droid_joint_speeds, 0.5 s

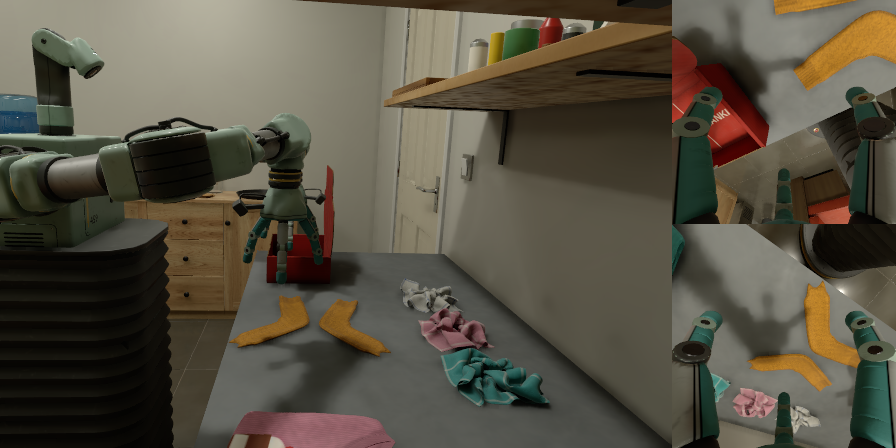R joints 101 33 -89 99 -119 118 117, 499 -151 188, 0 0 -100, 0 100 0, 142, tips 0 -82 147, 71 41 147, -71 41 147. L joints 98 38 -90 99 -121 115 -67, 508 189 158, 0 0 -100, 0 -100 0, 142, tips 0 82 147, 71 -41 147, -71 -41 147. Torso joints 306. Base. Camera 518 -1009 443, 9 98 -20, 100 -9 4

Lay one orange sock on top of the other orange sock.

[-0.01, -0.01, -0.02, -0.06, 0.00, -0.03, -0.09, 0.15, 0.000, 0.027, 0.001, -0.023, -0.013, 0.001, 0.023, -0.013, 0.001, -0.01, 0.05, 0.04, 0.07, -0.02, 0.05, 0.31, 0.00, 0.000, 0.000, 0.000, 0.000, 0.000, 0.000, 0.000, 0.000, 0.000, 0.000, 0.000, 0.000, 0.000]
